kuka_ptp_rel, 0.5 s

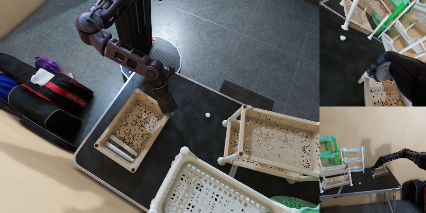R joints 94 97 -106 101 -124 47 -131, 416 -527 763, 7 -4 -100, 86 -50 8, 0, tips 13 37 103, 20 42 105, 5 41 105, -8 34 51, -18 33 46. Torso joints 486. Camera 506 -802 1475, -18 35 -92, 88 48 1

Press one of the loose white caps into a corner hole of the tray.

PTP_REL {A1 -1.28, A2 -0.79, A3 -1.35, A4 -0.96, A5 -1.29, A6 -2.30, A7 1.77}
GRIP(0.6)
SET_thumb({thumb_x 1.1, thumb_y 4.9, thumb_z -1.9})
SET_index({index_x -0.9, index_y -1.6, index_z -0.8})
SET_middle({middle_x 0.0, middle_y -1.9, middle_z -1.9})
SET_ring({ring_x 0.2, ring_y 0.9, ring_z -3.4})
SET_little({little_x -0.2, little_y 1.1, little_z -1.7})
